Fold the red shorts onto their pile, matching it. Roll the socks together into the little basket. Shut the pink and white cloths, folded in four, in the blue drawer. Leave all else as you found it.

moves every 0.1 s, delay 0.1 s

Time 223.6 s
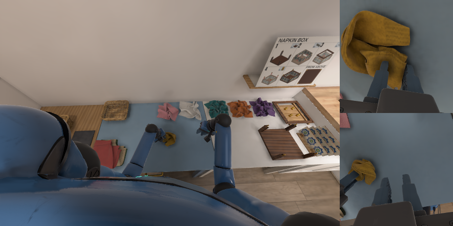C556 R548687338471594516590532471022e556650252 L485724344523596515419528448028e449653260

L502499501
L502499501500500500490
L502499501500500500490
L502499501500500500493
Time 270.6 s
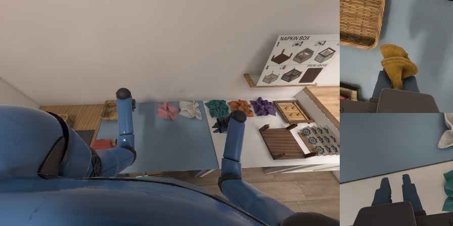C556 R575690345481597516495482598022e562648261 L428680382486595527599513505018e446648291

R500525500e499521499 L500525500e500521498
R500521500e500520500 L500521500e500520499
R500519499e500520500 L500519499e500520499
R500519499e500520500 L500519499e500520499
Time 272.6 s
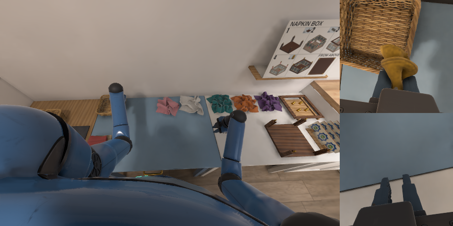C556 R575689345481597516495482598022e562648260 L404678394470592526595530505018e440643302

L471499513500500507500
L473502512500500507500
L476507511499500508500
L478512510499499507500
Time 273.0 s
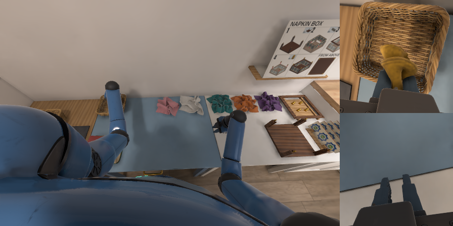C556 R575689345481597516495482598022e562648261 L391679400460588525591540505018e437639308

L479516509499499507500
L481518507499500506500
L484517505500500505500
L488516502500500504500
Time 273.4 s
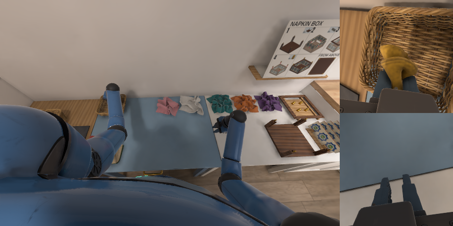C556 R575689345481597516495482598022e562648260 L382686403452584523587549504018e434636313

L491515500500500503500
L492515500500500503500
L492515500
L493514500500500502500
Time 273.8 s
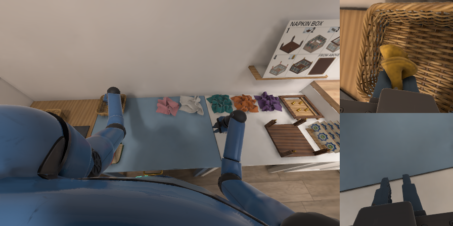C556 R575689345481597516495482598022e562648261 L378693404448582523585553504018e433634315

L494512500
L495510499500500501500
L496507499500500501500
hold
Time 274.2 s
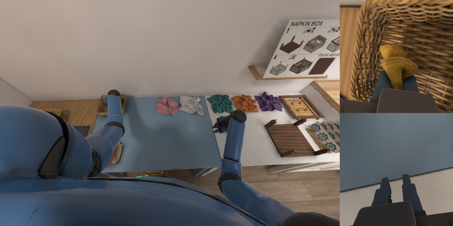C556 R575689345481597516495482598022e562648260 L375699404446581523584554504018e431632317

L500500500
hold
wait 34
L499502500
L499503500
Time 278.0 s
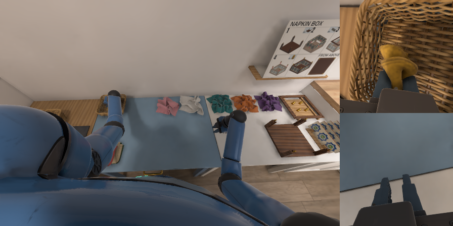C556 R575689345481597516495482598022e562648261 L375699404446581523584554504018e431632317

L499503500
L499503500500500500511
L497501499
L496499499500500500524
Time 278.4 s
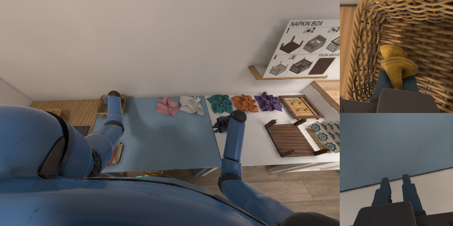C556 R575689345481597516495482598022e562648260 L375701404446581523584554504018e431631318

L495499499500500500500
L495501498500500500516
L494500499
L496501499
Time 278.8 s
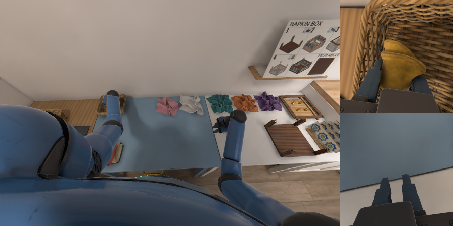C556 R575689345481597517495482598022e562648261 L372699405446580524583555505053e430631318

L498498498
L502496498
L505493497
L507490497
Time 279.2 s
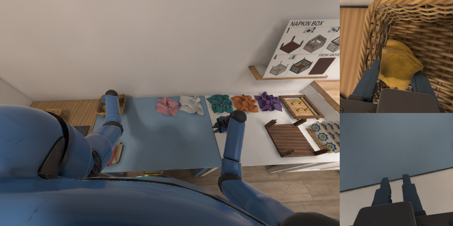C556 R575689345481597516495482598022e562648260 L372698404446581523584555505054e430632316

L508489497
L508490497
L508490497
L508489497
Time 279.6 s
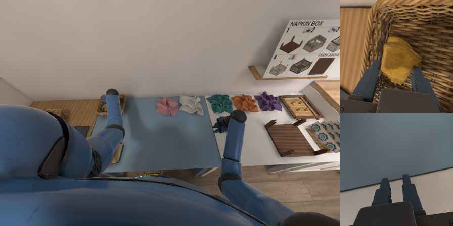C556 R575689345481597516495482598022e562648261 L375693402446581523584555505054e432635314

L506489497
L505488497
L505488496
L504487496
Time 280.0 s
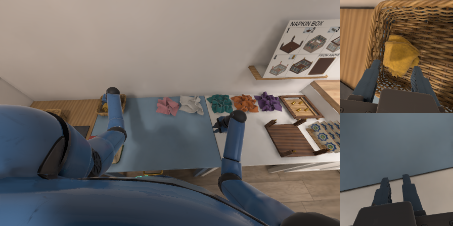C556 R575689345481597516495482598022e562648261 L378688401446581523584555505054e434637311

L504487497
L506488497500500499500
L509489496500500496500
L513489494500500492500
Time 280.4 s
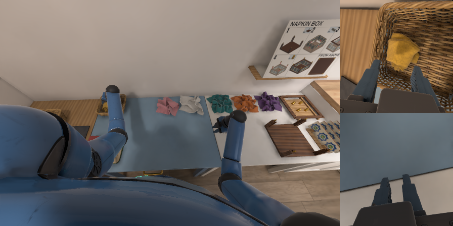C556 R575689345481597516495482598022e562648261 L380683400446581524584554505054e435638309

L516489493500500487500
L518490493500499483500
L517492495500499483500
L513494496500500487500
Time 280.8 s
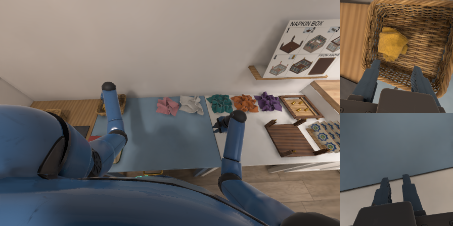C556 R575689345481597516495482598022e562648261 L388678396465591523593535505054e434639308

L507496498499500492500
L502498499
hold
hold
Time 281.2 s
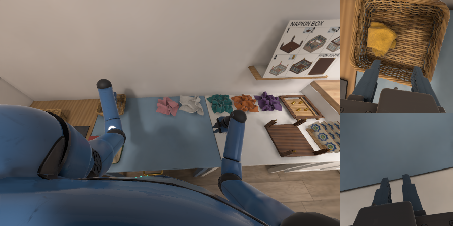C556 R575689345481597516495482598022e562648260 L391677396474594523596526505054e433638309

hold
L501500501 B500500501
L503500503500501500500 B500499503
L505500505 B500498506
L507500506501502500500 B501497509
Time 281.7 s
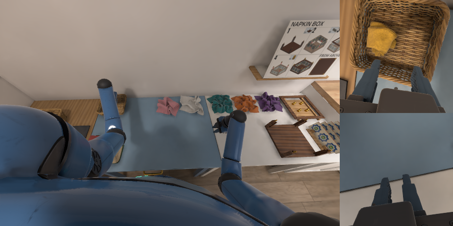C556 R575689345482597516495482598022e562648260 L392677397474594523597526504054e433638309

L509499508 B501496511
L511500510500503500500 B501495512
L512500511500503500500 B501495514
L514499512500503500500 B501494517
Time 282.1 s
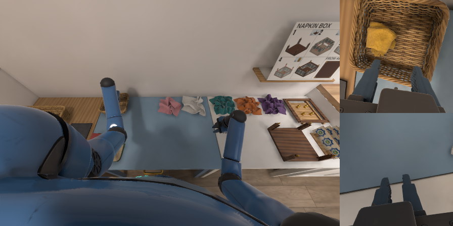C556 R575689345481597516495482598022e562648260 L396677400475594524597526501054e434637311

L516500512500504500500 B501494519
L517499513500504500500 B501493520
L518499514500504500500 B502493521
L519499515500505500500 B502492522
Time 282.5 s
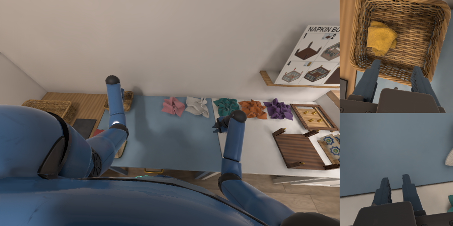C556 R575689345482597516495482598022e562648260 L403677406476594525596526496054e436635315

L520500515500505500500 B502492522
L520500515500504500500 B501492523
L521499514500504500500 B502492523
L520499513501505500500 B502492523
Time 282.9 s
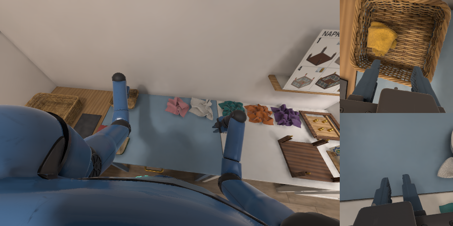C556 R575689345481597516495482598022e562648260 L412677412477594526596526489054e439632319

L520499513501505500500 B502492522
L520501512500504500500 B501492522
L520500512500504500500 B501492521
L519499511500504500500 B501493520
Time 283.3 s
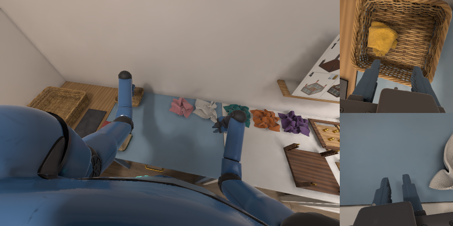C556 R575689345481597516495482598022e562648260 L421677418479594529595527483054e442630322

L518499509500504499500 B502494519
L516499508500503499500 B501494517
L514500508500503500500 B501495515
L512500506500503500500 B501496513
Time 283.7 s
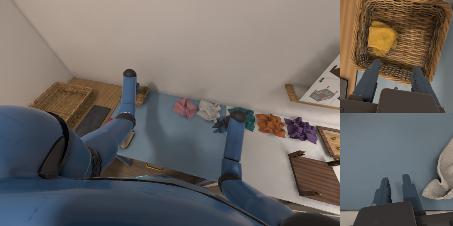C556 R575689345482597516495482598022e562648260 L429677422481594529594526478054e445627325

L510499504500502500500 B501496511
L508500504500502500500 B500496508
L506499503 B500498506
L504499501 B500499504
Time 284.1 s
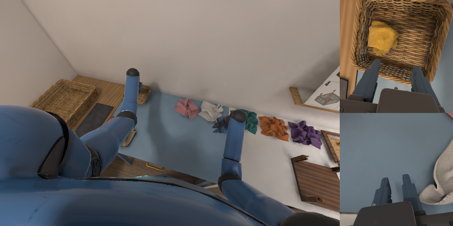C556 R575689345481597516495482598022e562648260 L433677424482594530593526474054e447625327

hold
hold
hold
hold
R498500501500501500500 L506500497500504499500
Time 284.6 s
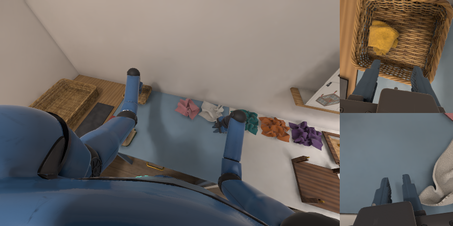C556 R575689345481597516495482598022e562648260 L433677425482594530593526474054e447625327

R496500503500503500500 L511500493499508498500
R495500504500504500500 L515500491498510498500
R495499505499504501500 L518500490498512497496
R494500506499504501500 L521501488498514496500
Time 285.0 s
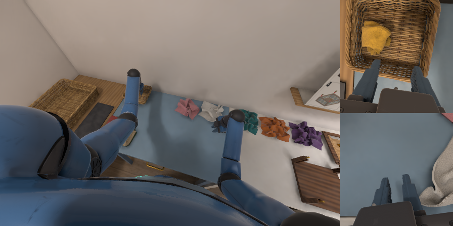C556 R574689346482597517499483598022e562648261 L438677422487594530590524465054e448628325

R493500506500505500500 L522500487498515496500
R492500506500506500500 L524500486497516496500
R492499506499506501504 L525500485497517496500
R492500507499506501500 L526501485497518497495
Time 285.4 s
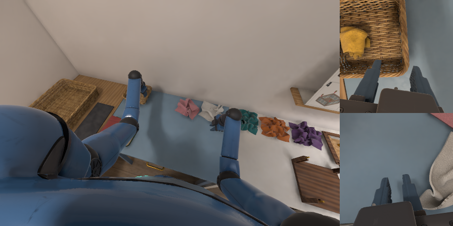C556 R571690349483597517506484598022e561647262 L447677417499596529581517444050e449631321

R491501508499507501500 L526501486498518497500
R491500509499507501500 L526501487498517497500
R491499509499507500500 L525501487498516497500
R490500508499507500500 L524500489498516498500
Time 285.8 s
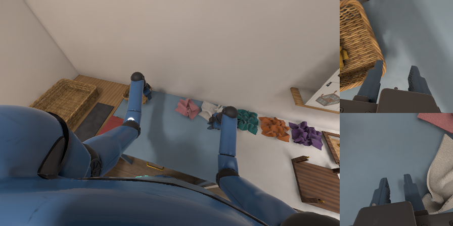C556 R567690352483597517517485598026e560646265 L459678410511597524564512424045e451634317

R489500508500508501500 L522501491498515499500
R489500509500508501500 L522501493499515499500
R490500510499508501500 L522501493500515499500
R490500510499508501500 L521502493500514500500
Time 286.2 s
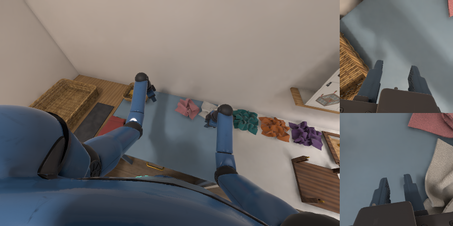C556 R562690356484597518528487595026e559645268 L469678406518597518544509411045e453634317

R489500509499508501503 L522504493499514501500
R489500509499508501500 L522505494499515500500
R489500510499508501500 L523504494500515500500
R490500509499508500500 L523505494500515500500
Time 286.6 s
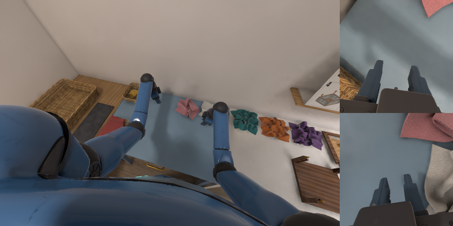C556 R557690361485597518540489591026e557644271 L479680403521597513523508403045e456634317

R490500509499507500500 L523506494499516500496
R489500509499507501500 L522506494499515501500
R490500509499508501500 L522506494500515501500
R490500508500507501500 L521507494500515500500
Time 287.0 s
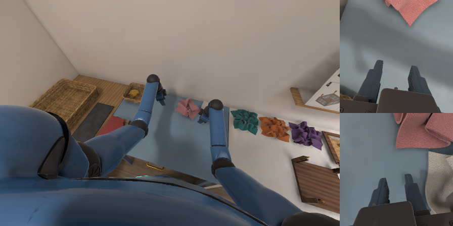C556 R553690365487597518550491586029e556642275 L489682400522597507500507400042e460633318

R491500508500507501507 L521506494500514500495
R491500508499507501500 L520506494500513501500
R491500507499506500500 L520507494499513501500
R492500507499506500500 L518507495499513500500
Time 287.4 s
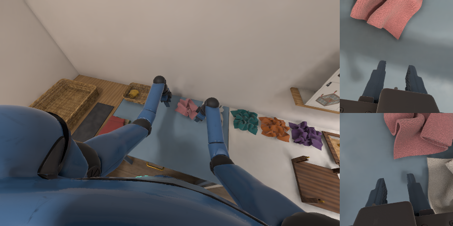C556 R549691369487597519560492580036e554640278 L498685398523597502478507403036e465631319

R493500507499506501500 L517506496500512500500
R493499506500505501500 L515506496500510501500
R493499505500505500500 L515505496500510501500
R494500505500504500500 L513503496500509500500
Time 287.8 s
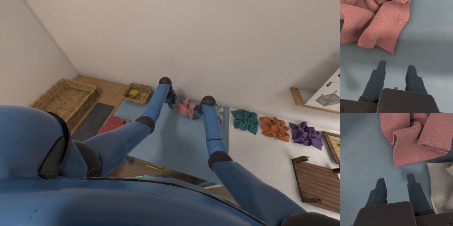C556 R545691372488598518566494574036e553639281 L506689396521598497461506408036e469628321

R495500504500504501500 L511504496500508500500
R496500503499503501500 L510503497500506500500
R497500503499502500500 L507502498500505500500
L504501499
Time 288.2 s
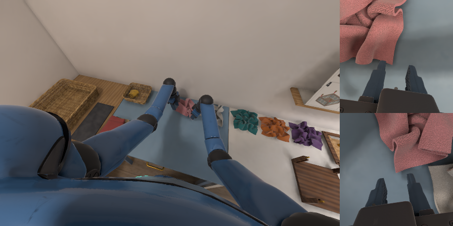C556 R543691374489598518571495570036e552637283 L511690394521598494450505414036e472626323

R499499500
hold
hold
R500505501 L501505501501498501500
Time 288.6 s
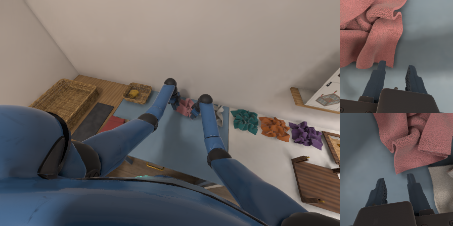C556 R543691374489598518571495570036e552637284 L512691394520598494447506415036e472625323

R499511503499501499500 L502510503503496503500
R499514505498501498500 L503514504504495504500
R499516506498500498500 L503517504504494504500
R499516505499500498500 L502516504504495503500
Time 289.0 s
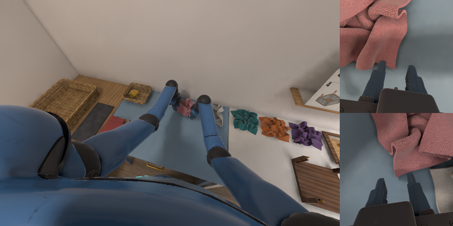C556 R542695375491598517572495569036e551635286 L513695395517599498451507413036e473625323

R500514503499500498500 L502514503503496503500
R500511502 L502511501
R500510501 L501509501
R500509500 L500508501
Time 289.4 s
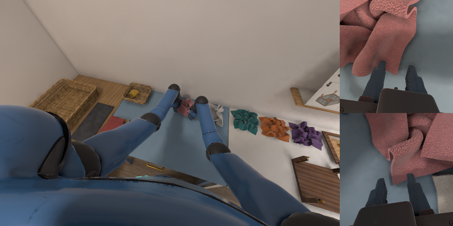C556 R542701377493599515572495570036e550633289 L514701396513599503456508410036e476624323

R500507501 L500508501
R500506501 L500507500
R501504501500500500494 L500504500500500500494
R502502501 L500502501
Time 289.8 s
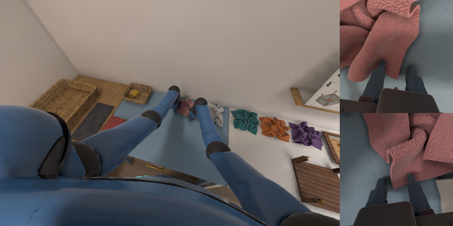C556 R542705378493599515572495570036e550632290 L514705397513599503456508410036e476622325

R502501501500500500489 L501500503501500500489
R502500502 L501500503
R502499502500500500483 L502499503500500500494
R502500502 L502499503
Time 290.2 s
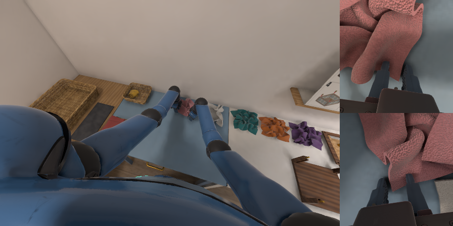C556 R543706378493599515572495570026e551631292 L514706398513599504456509410025e477620327

R502500502500500500494 L501500502500500500494
R502499502 L501500502
R502500502500500500493 L501500502500500500493
R502500502500500500493 L501499503500500500493
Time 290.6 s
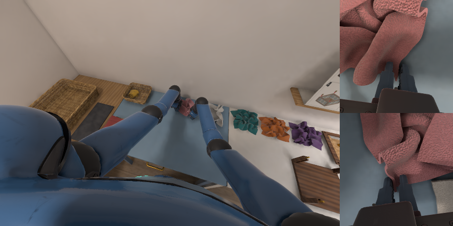C556 R544706379493599515572495569013e551630293 L515706399513599504457509410014e478616329

R502500502 L501500503
R502501501 L501500502
hold
hold
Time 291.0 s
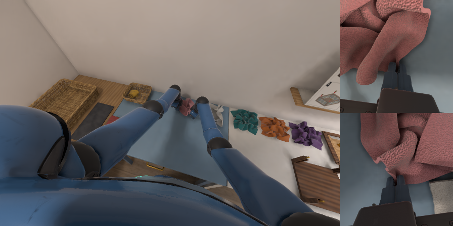C556 R545705380493599515572495570005e551629294 L515705400513599504456509410005e479612332

hold
R499498499 L499498499
R499495499 L498495498
R498492498 L497492497
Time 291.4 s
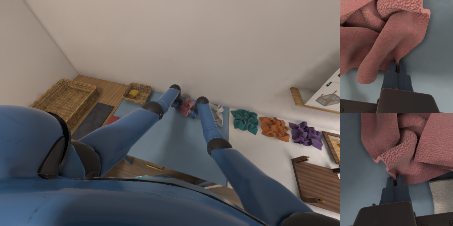C556 R545705380493599515572495569004e551629293 L515705400513599503456509410005e479613331

R497490498 L497490496
R497488498 L496489495
R497487498 L495488494
R497487497501499500500 L494487494500500499500
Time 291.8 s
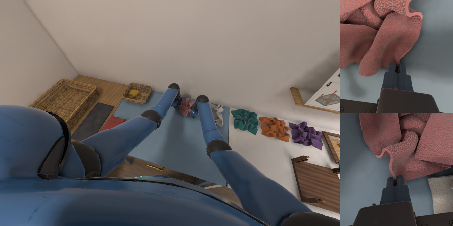C556 R544700379493599515572495569004e551631291 L513700398513599504456509410005e475624324

R497486496501497500500 L493485494
R496483495502495499500 L492483494502500498500
R495481495504493498500 L490482494503500497500
R494480493505491497500 L488481493503500496500
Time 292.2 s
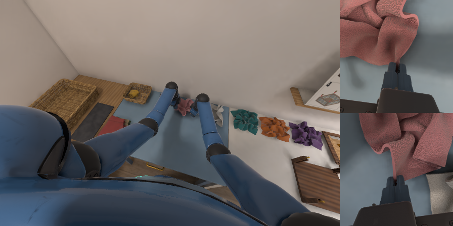C556 R542694377493598517568492573004e550634288 L510693395515599506457512411005e472629319

R494479493505489496500 L487479493503500496500
R494478493505489496500 L487478492504499496500
R493477493506489497495 L486477492505499495500
R493476493506489497500 L486477492505500495500
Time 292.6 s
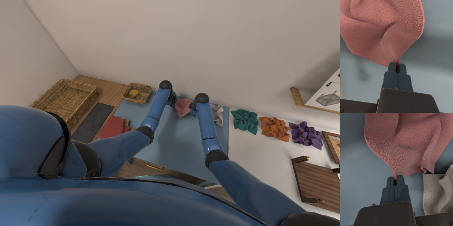C556 R539684374495597524554482582004e549638282 L504684392522597512459520411005e467636311

R493477493506490496500 L486476492505500496500
R493477493507491496500 L486477492505499497500
R494477493506493497500 L487478491504499497500
R494476493506494497500 L487477491505499497500
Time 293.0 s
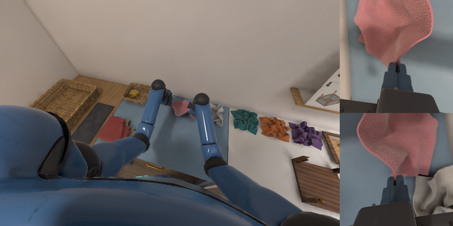C556 R536674371496594533541471587003e548641276 L498674389527594520461530413005e462641304

R493475493506495497500 L487475491506498498500
R493474493507496498500 L486474490506497498500
R493473492507496498500 L486473489506497497500
R493472491507496497500 L486472488507497497500
